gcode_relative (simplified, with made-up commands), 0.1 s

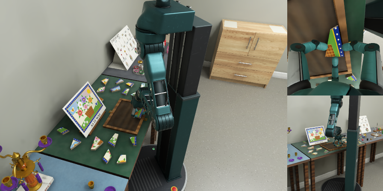R 85 -130 24, -1 0 -100, -14 99 1, 41, tips 0 -31 138, 24 14 137, -23 13 137. Base. Camera 421 785 952, -29 -73 -62, -93 36 2

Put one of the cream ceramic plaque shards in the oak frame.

G91 G1 X0.3 Y-0.3 Z-1.8 A0.0 B0.0 C0.0 S26.1
